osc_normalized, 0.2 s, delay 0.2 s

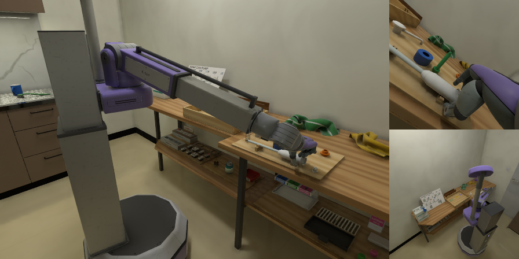R 530 -622 822, 34 7 -94, 92 21 34, 28, tips 15 16 122, 15 81 123, 6 36 87, -8 32 78, -18 32 71. Base. Camera -176 -1100 1254, 44 82 -37, 88 -48 -2

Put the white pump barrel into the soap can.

[0.002, 0.000, -0.001, 0.000, 0.000, 0.000, 0.59, 0.001, 0.022, 0.000, 0.001, -0.025, 0.000, 0.000, 0.000, 0.000, 0.000, 0.000, 0.000, 0.000, 0.000, 0.000, 0.000, 0.000, 0.000]
